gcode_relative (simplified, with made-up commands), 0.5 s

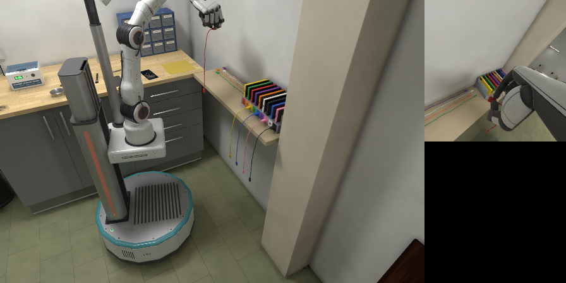R 512 240 1281, 15 9 -98, 71 -71 4, 0, tips 25 51 155, 26 82 158, 9 64 89, -14 61 79, -31 59 72. Base. Camera 232 -1282 1728, 14 78 -61, 98 -18 -1

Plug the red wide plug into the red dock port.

G91 G1 X4.3 Y-103.7 Z-81.7 A0.5 B0.2 C-17.9 S0.0
